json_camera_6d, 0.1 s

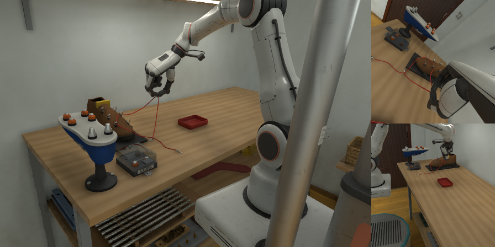R -118 -116 1081, -16 84 53, -85 15 -50, 0, tips 24 58 156, 27 75 157, 9 63 92, -14 60 82, -31 59 74. Base. Camera 445, 4 -93 -37
{"arm": {"position": [-0.118, -0.116, 1.081], "rotation": [0.496, 0.528, -0.689, -0.854, 0.155, -0.497], "gripper": 0.000, "thumb": [0.024, 0.058, 0.156], "index": [0.027, 0.075, 0.157], "middle": [0.009, 0.063, 0.092], "ring": [-0.014, 0.060, 0.082], "little": [-0.031, 0.059, 0.074]}, "base": [0.000, 0.000, 0.000]}

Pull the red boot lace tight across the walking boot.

{"arm": {"position": [-0.129, -0.125, 1.093], "rotation": [0.511, 0.533, -0.675, -0.845, 0.167, -0.508], "gripper": 0.000, "thumb": [0.025, 0.064, 0.153], "index": [0.027, 0.071, 0.155], "middle": [0.009, 0.062, 0.092], "ring": [-0.015, 0.060, 0.081], "little": [-0.030, 0.059, 0.074]}, "base": [0.000, 0.000, 0.000]}
